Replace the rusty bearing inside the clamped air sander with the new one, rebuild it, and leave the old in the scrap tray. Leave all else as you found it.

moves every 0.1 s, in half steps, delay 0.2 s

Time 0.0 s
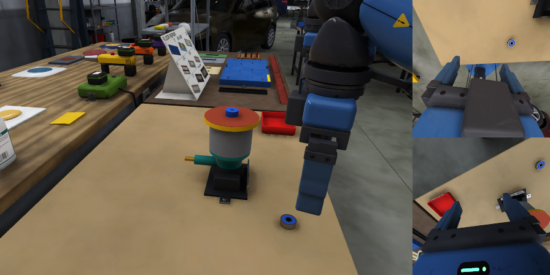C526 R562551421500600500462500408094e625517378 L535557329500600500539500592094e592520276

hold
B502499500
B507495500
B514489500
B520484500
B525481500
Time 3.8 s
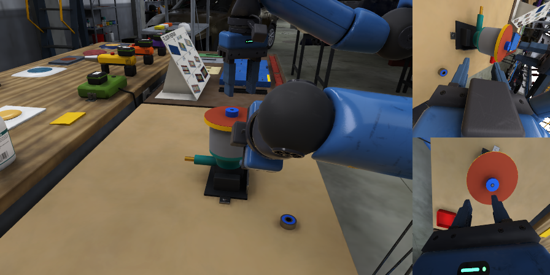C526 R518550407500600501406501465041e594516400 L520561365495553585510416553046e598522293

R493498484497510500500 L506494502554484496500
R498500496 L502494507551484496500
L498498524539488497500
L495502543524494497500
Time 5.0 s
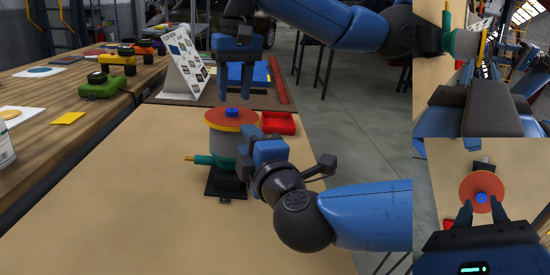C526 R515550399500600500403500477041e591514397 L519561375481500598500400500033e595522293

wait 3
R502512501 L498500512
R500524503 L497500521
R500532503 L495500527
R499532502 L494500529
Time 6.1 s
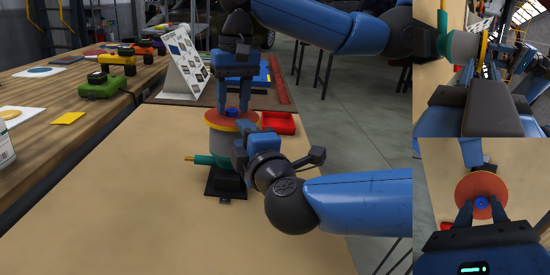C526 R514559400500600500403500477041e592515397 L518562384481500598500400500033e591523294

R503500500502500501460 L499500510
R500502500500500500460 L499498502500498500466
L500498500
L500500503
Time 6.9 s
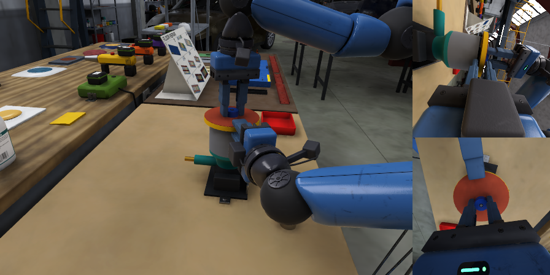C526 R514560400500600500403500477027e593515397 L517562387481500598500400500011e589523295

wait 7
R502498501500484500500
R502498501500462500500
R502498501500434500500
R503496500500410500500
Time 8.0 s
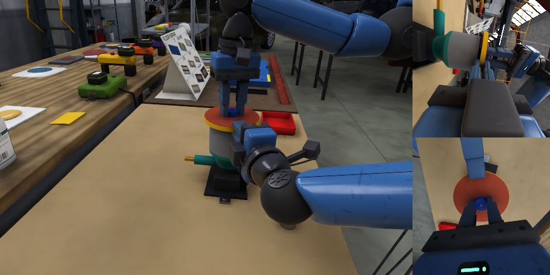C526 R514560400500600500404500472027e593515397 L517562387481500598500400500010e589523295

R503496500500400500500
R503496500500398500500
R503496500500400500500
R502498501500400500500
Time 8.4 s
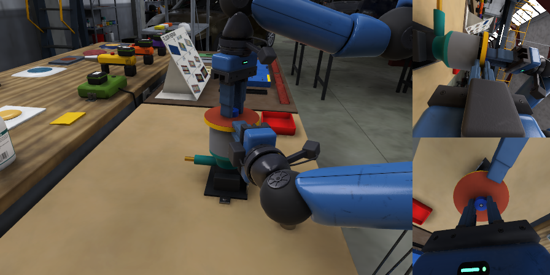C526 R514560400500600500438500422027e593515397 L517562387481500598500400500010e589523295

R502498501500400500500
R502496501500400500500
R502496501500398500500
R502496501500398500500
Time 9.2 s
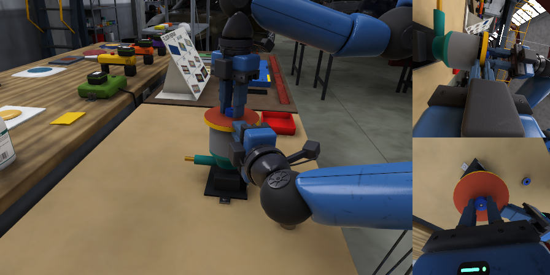C526 R514559400500600500577500436027e593515397 L517562387481500598500400500010e589523295

R502496501500400500500
R502496501500400500500
R502496501500400500500
R502496501500400500500
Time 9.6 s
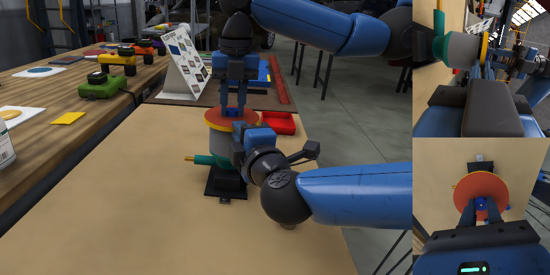C526 R514559400500600500600500507027e593515397 L517562387480500598500400500010e589523295

R502496501500398500500
R502496501500404500510
R502496501500426500500
R502498501500456500500
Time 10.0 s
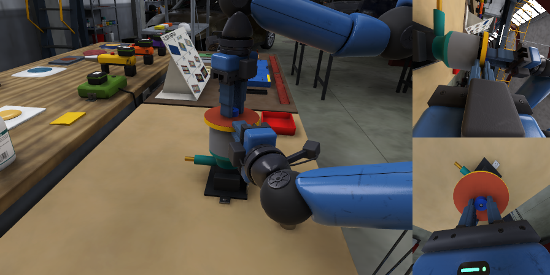C526 R514559400500600500566500575027e593515397 L517562387480500598500400500010e589523295

R502498501500494500500
R501500498500528500500
R501500498500566500500
R500500500500594500500
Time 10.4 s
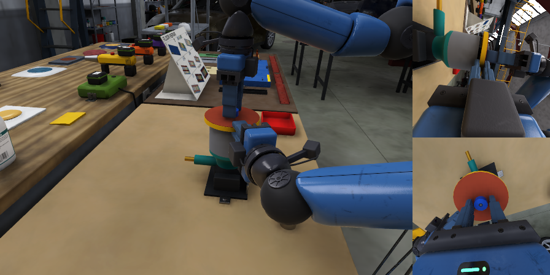C526 R514559400500600500537500593037e593515397 L517562387480500598500400500010e589523295

R500500500500606500500
R500500500500608500500
R500500500500608500500
R500498500500610500500
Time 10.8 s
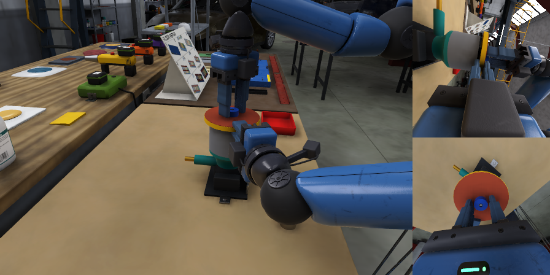C526 R514559400500600500585500552037e593515397 L517562387481500598500400500010e589523295

R500498500500608500500
R500500500500608500500
R500500500500608500500
R501500498500608500500
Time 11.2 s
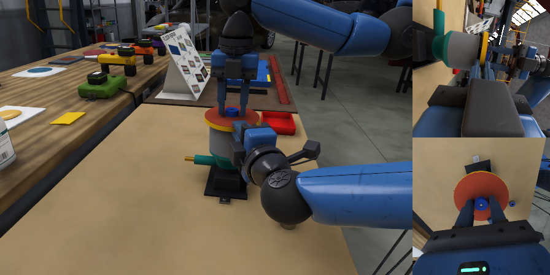C526 R514559400500600500596500472037e593515397 L517562387481500598500400500010e589523295

R501500498500610500500
R500498500500610500500
R500498500500608500500
R500500500500608500500
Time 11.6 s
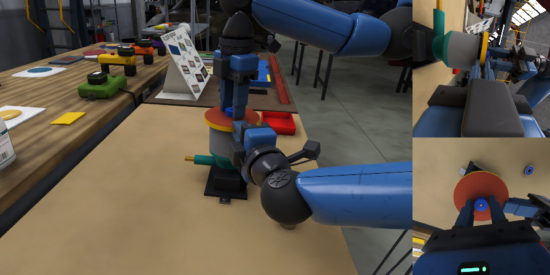C526 R514559400500600500543500410037e593515397 L517562387481500598500400500010e589523295

R500500500500608500500
R500500500500608500500
R500498500500608500500
R500498500500608500500
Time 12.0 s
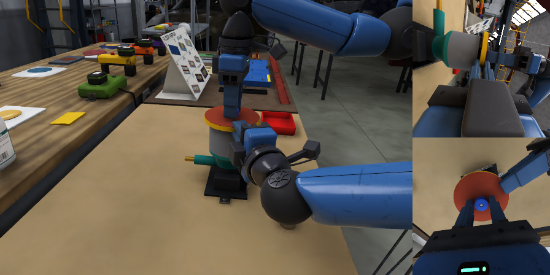C526 R514559400500600500462500407037e593515397 L517562387481500598500400500010e589523295

R500500500500608500500
R502500501500608500500
R502500501500608500500
R501500498500610500500
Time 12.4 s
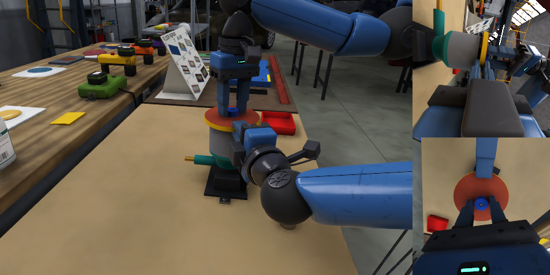C526 R514559400500600500406500465037e593515397 L517562387481500598500400500010e589523295

R501500498500610500500
R500500500500608500500
R500500500500608500500
R500498500502604501463
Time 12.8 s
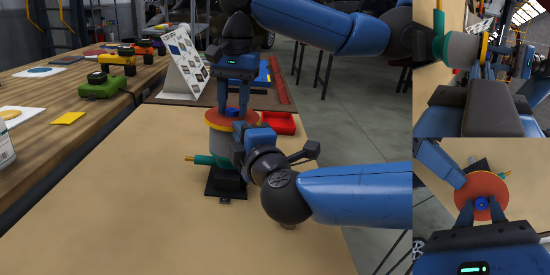C526 R514559400501600500412501547037e593515397 L517562387481500598500400500010e589523295

R500498500502578501500
R500500500500548500500
R500500500500524500500
hold
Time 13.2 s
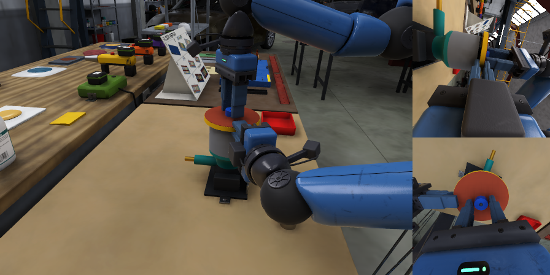C526 R514559400500600500466500594037e593515397 L517562387481500598500400500010e589523295

hold
hold
hold
R500500500500484500500
R500500500500462500500
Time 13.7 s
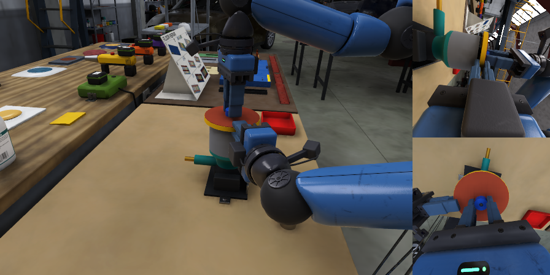C526 R514559400500600500476500597027e593515397 L517562387481500598500400500010e589523295

R500498500500432500500
R500498500500406500500
R500498500500394500500
R500498500500392500500
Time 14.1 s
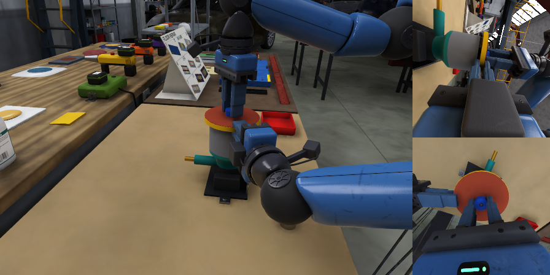C526 R514559400500600500449500586027e593515397 L517562387481500598500400500010e589523295

R500498500500392500500
R501498498500392500500
R501498498500390500500
R501498498500390500500
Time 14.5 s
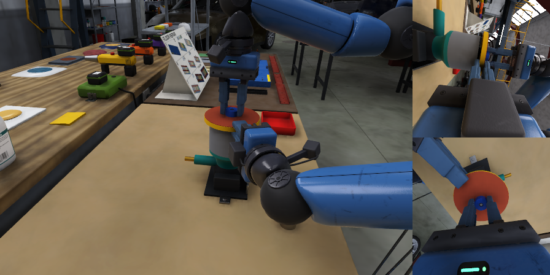C526 R514559400500600500402500521027e593515397 L517562387481500598500400500010e589523295

R503498500500392500500
R503498500500392500500
R503498500500392500500
R503498500500392500500
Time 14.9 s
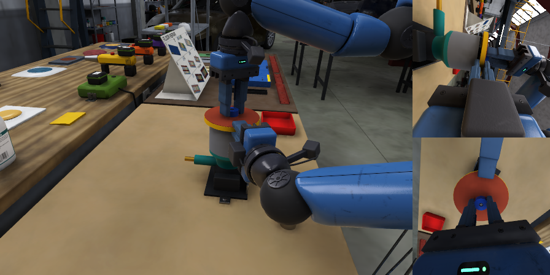C526 R514559400500600500419500441027e593515397 L517562387481500598500400500010e589523295

R503498500500390500500
R503498500500390500500
R503498500500392500500
R503498500500392500500
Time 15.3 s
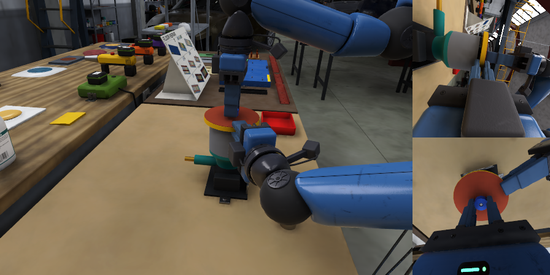C526 R514559400500600500489500401027e593515397 L517562387481500598500400500010e589523295

R503498500500392500500
R502498501500392500500
R502498501500392500500
R502498501500392500500
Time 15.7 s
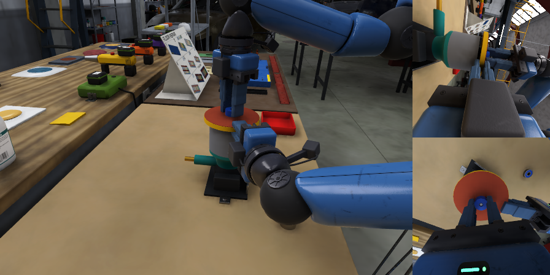C526 R514559400500600500567500425027e593515397 L517562387481500598500400500010e589523295

R502498501500392500500
R502498501500390500500
R502498501500390500500
R502498501500392500500
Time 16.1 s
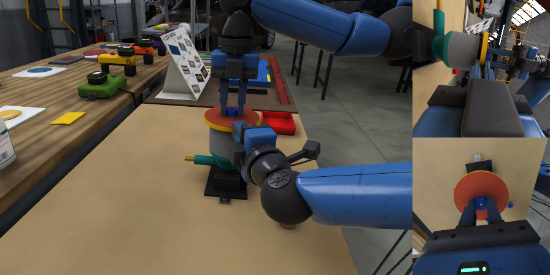C526 R514559400500600500600500499027e593515397 L517562387480500598500400500010e589523295

R502498501500392500500
R502498501500396500510
R502498501500422500500
R502500501500454500500
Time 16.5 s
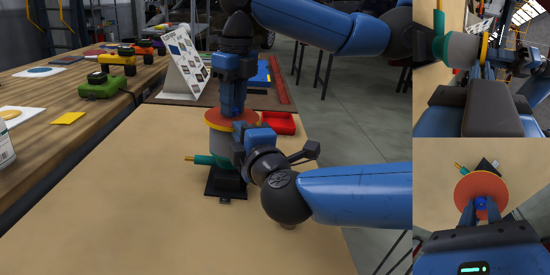C526 R514559400500600500568500574027e593515397 L517562387480500598500400500010e589523295

R500500500500492500500
R500500500500528500500
R500498500500566500500
R500498500500596500500
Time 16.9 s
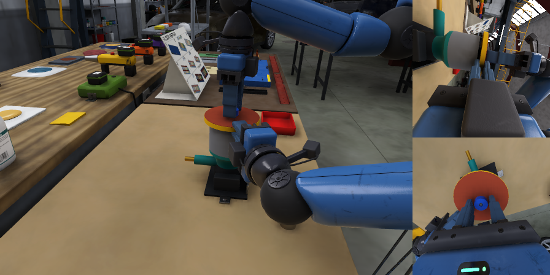C526 R514559400500600500536500593037e593515397 L517562387480500598500400500010e589523295

R500500500500606500500
R500500500500608500500
R500500500500608500500
R500500500500608500500
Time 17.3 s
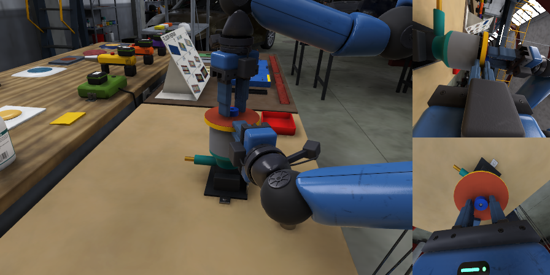C526 R514559400500600500585500552037e593515397 L517562387481500598500400500010e589523295

R500500500500610500500
R503500500500608500500
R503498500500608500500
R500498500500608500500
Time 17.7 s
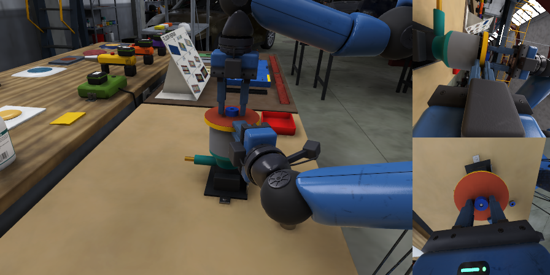C526 R514559400500600500596500472037e593515397 L517562387481500598500400500010e589523295

R498500499500608500500
R500500500500608500500
R500498500500610500500
R500498500500610500500
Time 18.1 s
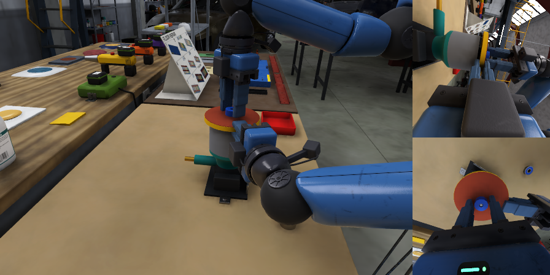C526 R514559400500600500544500410037e593515397 L517562387481500598500400500010e589523295

R500500500500608500500
R500500500500608500500
R500500500500608500500
R500500500500608500500
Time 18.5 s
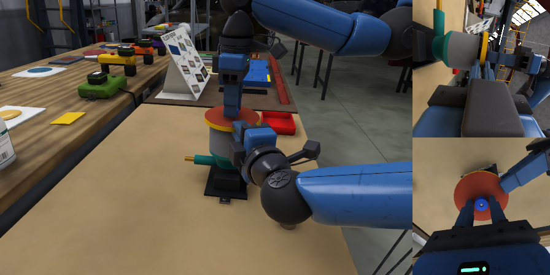C526 R514559400500600500462500407037e593515397 L517562387481500598500400500010e589523295

R500500500500608500500
R502498501500608500500
R502498501500608500500
R500500500500610500500
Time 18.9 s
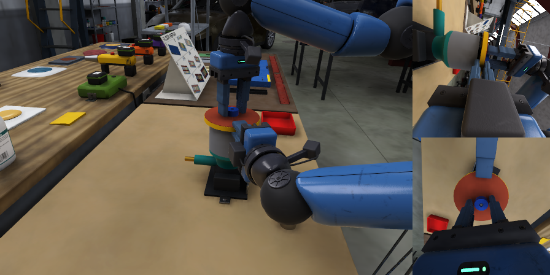C526 R514559400500600500406500466037e593515397 L517562387481500598500400500010e589523295

R501500498500608500500
R501500498500608500500
R500500500500610500500
R500500500502604501463
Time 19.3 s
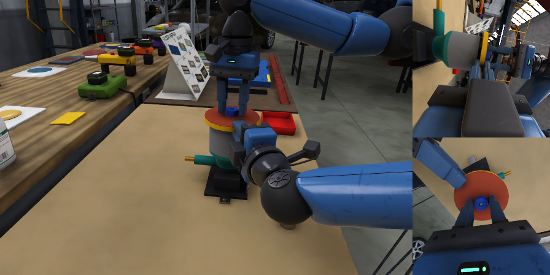C526 R514559400501600500411501546037e592515397 L517562387481500598500400500010e589523295

R500500500502578501500
R500500500500548500500
R500498500500522500500
hold
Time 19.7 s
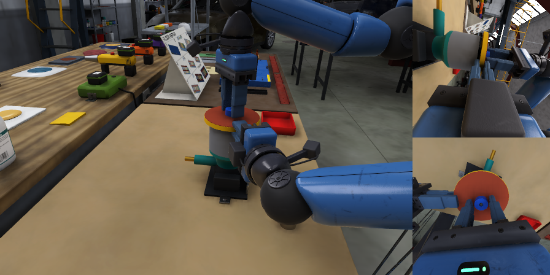C526 R514559400500600500466500594037e593515397 L517562387481500598500400500010e589523295

hold
R500498500500500500500
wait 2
R500498500500484500500
R500498500500464500500
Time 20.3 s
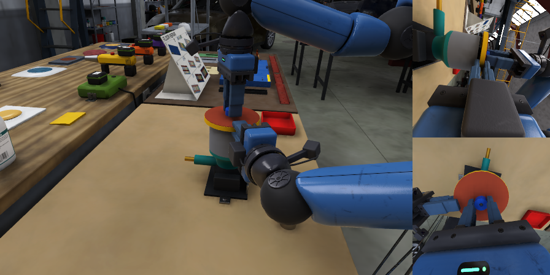C526 R514559400500600500476500597028e593515397 L517562387481500598500400500010e589523295

R500498500500432500500
R500498500500404500500
R500498500500394500500
R500498500500392500500
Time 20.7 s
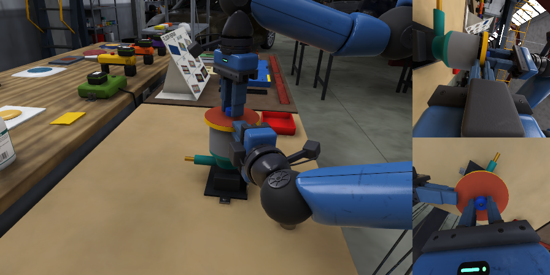C526 R514559400500600500440500580027e593515397 L517562387481500598500400500010e589523295

R500498500500392500500
R501498498500392500500
R501498498500392500500
R501498498500392500500
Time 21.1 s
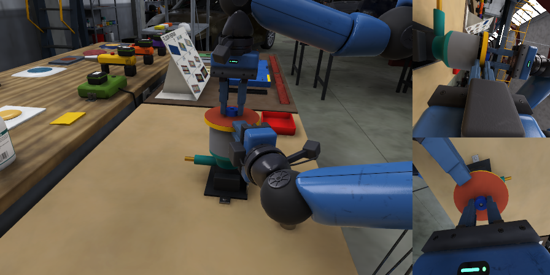C526 R514559400500600500401500510027e593515397 L517562387481500598500400500010e589523295

R503498500500392500500
R503498500500390500500
R503498500500390500500
R503498500500392500500
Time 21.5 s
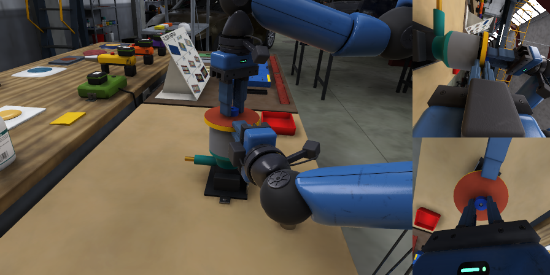C526 R514559400500600500426500433027e593515397 L517562387481500598500400500010e589523295

R503498500500392500500
R503498500500392500500
R503498500500392500500
R503498500500392500500
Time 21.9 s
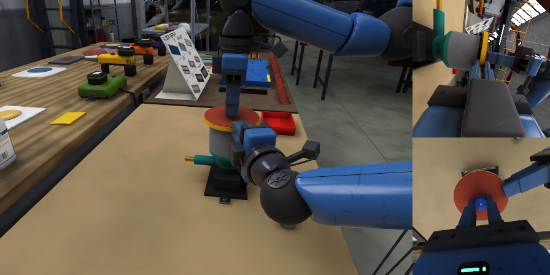C526 R514559400500600500500500400027e593515397 L517562387481500598500400500010e589523295

R503498500500390500500
R502498501500390500500
R502498501500392500500
R502498501502392501500
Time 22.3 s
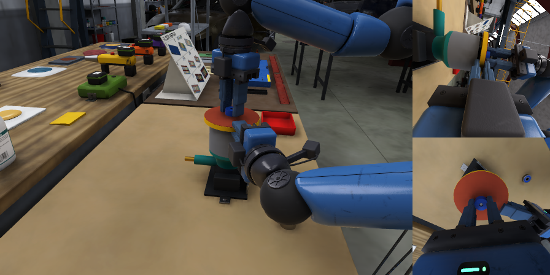C526 R514559400500600500574500433027e593515397 L517562387481500598500400500010e589523295

R502498501500392500500
R502498501500392500500
R502498501502390501500
R502498501500390500500
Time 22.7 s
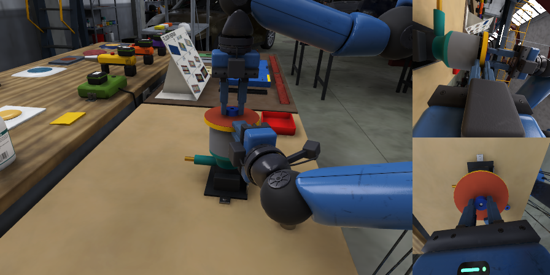C526 R514559400500600499600500510027e593515397 L517562387480500598500400500010e589523295

R502498501500392500500
R502498501500398500510
R502498501500422500500
R502498501500454500500
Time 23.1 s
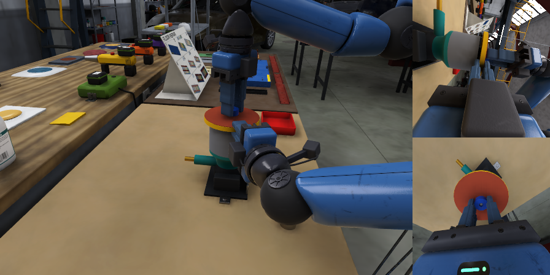C526 R514559400500600500560500580027e593515397 L517562387480500598500400500010e589523295

R502498501500492500500
R500498500500528500500
R500500500500566500500
R500500500500594500500
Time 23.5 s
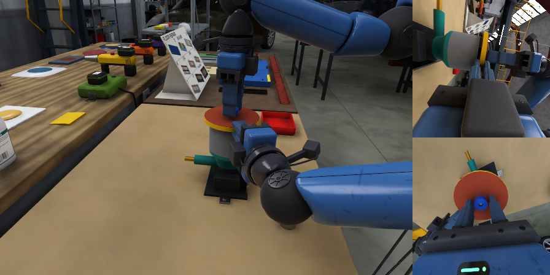C526 R514558400500600500540500592037e593515397 L517562387481500598500400500010e589523295

R500500500500606500500
R500500500500610500500
R500500500500610500500
R501500498500608500500
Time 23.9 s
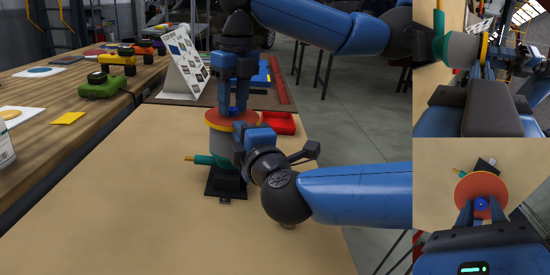C526 R514558400500600500590500543037e593515397 L517562387481500598500400500010e589523295

R501500498500608500500
R500500500500608500500
R500498500500608500500
R500498500500608500500
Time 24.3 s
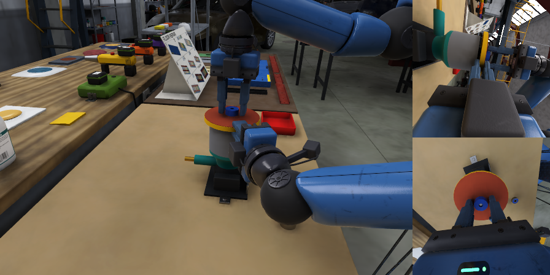C526 R514559400500600500592500462037e593515397 L517562387481500598500400500010e589523295

R500500500500608500500
R500500500500610500500
R500500500500608500500
R500498500500608500500
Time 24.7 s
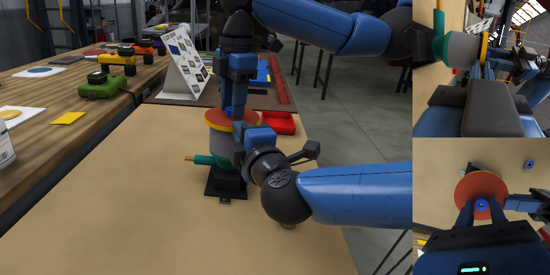C526 R514559400500600500534500406037e593515397 L517562387481500598500400500010e589523295

R500498500500608500500
R500500500500608500500
R500500500500610500500
R500500500500610500500
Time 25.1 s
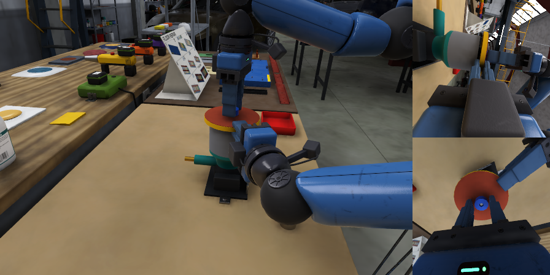C526 R514559400500600501453500412037e593515397 L517562387481500598500400500010e589523295

R503500500500608500500
R503500500499608502500
R500498500499608502500
R500498500500608500500
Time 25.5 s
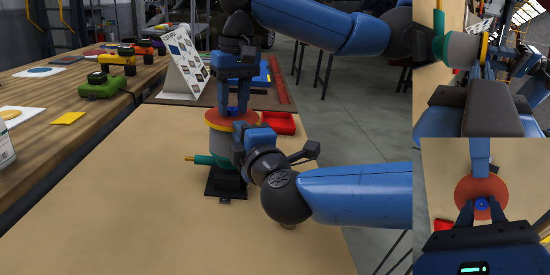C526 R515559400500600501403500476037e593515397 L517562387481500598500400500010e589523295

R500500500500608500500
R500500500500608500500
R500500500500610500500
R500500500500604500463
